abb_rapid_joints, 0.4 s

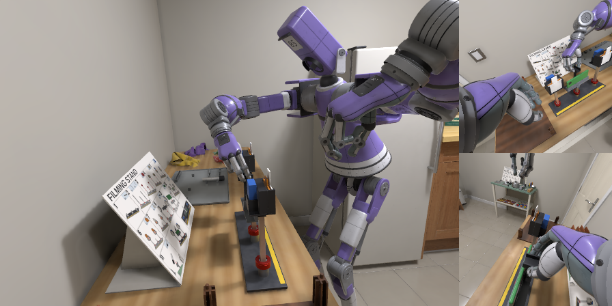R joints 110 -1 -83 43 114 -64 -20, 573 147 1033, -32 16 -94, 44 90 1, 23, tips 14 26 124, 24 64 126, 6 65 125, -10 43 56. L joints 116 62 -59 49 104 -95 -33, 533 452 1160, -13 -22 -97, -86 51 0, 13, tips 15 -33 124, 24 -60 126, 6 -61 125, -10 -40 66. Torso joints 450. Base. Camera 914 755 1283, -42 -87 -25, -89 45 -6
T_ROB_R: MoveAbsJ [110.5,-0.6,-82.6,42.9,114.2,-64.3,-20.4], vmax, fine, tool0;
T_ROB_R: g_MoveTo 23.4;
T_ROB_R: Set_thumb [14.3,26.1,124.4];
T_ROB_R: Set_index [23.7,63.7,125.6];
T_ROB_R: Set_middle [6.2,65.4,125.0];
T_ROB_R: Set_ring [-10.0,43.2,55.9];
T_ROB_L: MoveAbsJ [115.7,61.6,-59.1,48.6,103.9,-95.2,-33.2], vmax, fine, tool0;
T_ROB_L: g_MoveTo 12.7;
T_ROB_L: Set_thumb [15.2,-32.9,124.0];
T_ROB_L: Set_index [23.8,-60.4,125.6];
T_ROB_L: Set_middle [5.9,-60.8,125.2];
T_ROB_L: Set_ring [-10.0,-40.1,66.0];
Set_torso [449.8];
Set_base [0.0,0.0,0.0];

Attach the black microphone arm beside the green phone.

T_ROB_R: MoveAbsJ [110.5,-0.6,-82.6,43.0,114.2,-64.2,-20.4], vmax, fine, tool0;
T_ROB_R: g_MoveTo 29.4;
T_ROB_R: Set_thumb [14.2,23.1,124.4];
T_ROB_R: Set_index [23.6,67.6,125.8];
T_ROB_R: Set_middle [6.3,69.0,125.2];
T_ROB_R: Set_ring [-10.0,43.3,55.9];
T_ROB_L: g_MoveTo 12.4;
T_ROB_L: Set_index [23.8,-61.0,125.7];
T_ROB_L: Set_ring [-10.0,-40.1,66.1];
Set_base [-0.2,-0.2,0.0];
